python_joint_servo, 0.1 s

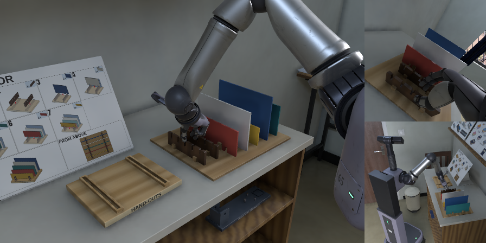R joints 144 29 -5 114 103 64 3, 386 -393 73, 23 -25 -94, -73 -68 0, 22, tips 13 22 104, 20 56 105, 5 57 105, -8 34 56. Torso joints 782. Base. Camera 365 437 524, 5 -90 -44, -100 -5 0
arm.servo_j([2.508, 0.507, -0.087, 1.986, 1.801, 1.115, 0.061])
arm.gripper.move(0.022)
arm.move_thumb(0.013, 0.022, 0.104)
arm.move_index(0.020, 0.056, 0.105)
arm.move_middle(0.005, 0.057, 0.105)
arm.move_ring(-0.008, 0.034, 0.056)
torso.move(0.782)
base.move(0.000, 0.000, 0.000)

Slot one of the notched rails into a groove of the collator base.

arm.servo_j([2.449, 0.512, -0.084, 1.968, 1.776, 1.085, 0.092])
arm.gripper.move(0.013)
arm.move_thumb(0.013, 0.027, 0.104)
arm.move_index(0.020, 0.052, 0.105)
arm.move_middle(0.005, 0.053, 0.105)
arm.move_ring(-0.008, 0.033, 0.056)
